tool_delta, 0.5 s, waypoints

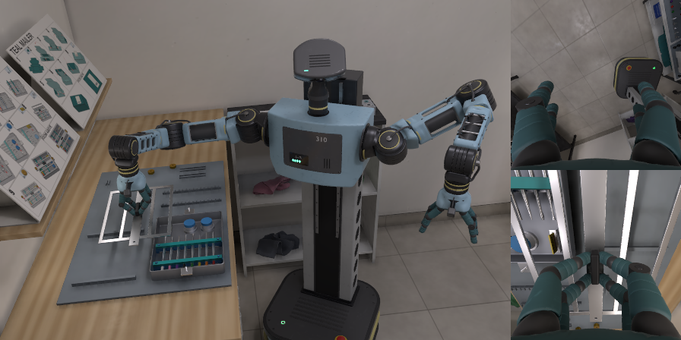R -425 871 1265, -2 100 5, -99 -2 -10, 5, tips 19 -12 129, 19 9 130, -19 10 130, -19 -12 130. L 472 869 1076, 0 100 0, -91 0 42, 112, tips 19 66 131, 19 -66 131, -19 -66 131, -19 66 131. Base. Camera 980, -3 51 86, 100 6 0

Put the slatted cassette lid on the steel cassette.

R583356485502504502495t500526484i500462470m500462470r500540470 L500500500500500500500 B500500500
